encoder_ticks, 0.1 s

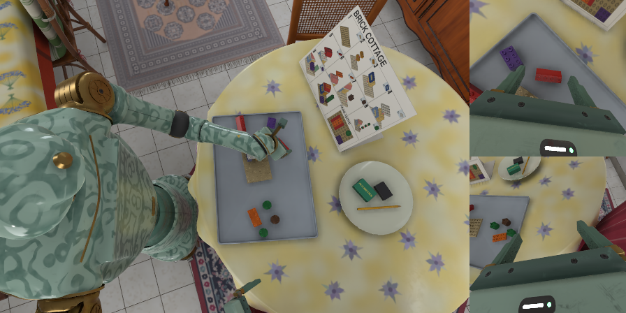R joints 5 59 -10 129 57 -62 -141, 465 -297 166, 72 26 -64, 34 -94 0, 110. L joints 36 6 -24 87 25 -110 -91, 578 214 69, 48 30 -83, 54 -84 1, 86. Torso joints 306. Base. Camera 384 -83 1039, 2 25 -97, 100 -6 1
2106,2724,1935,3515,2702,1343,449,110,2452,2121,1770,3041,2327,801,1009,86,306,0,0,2048

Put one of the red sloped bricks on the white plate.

2105,2723,1935,3515,2702,1344,448,110,2488,2098,1785,2959,2322,809,1034,86,306,0,0,2048
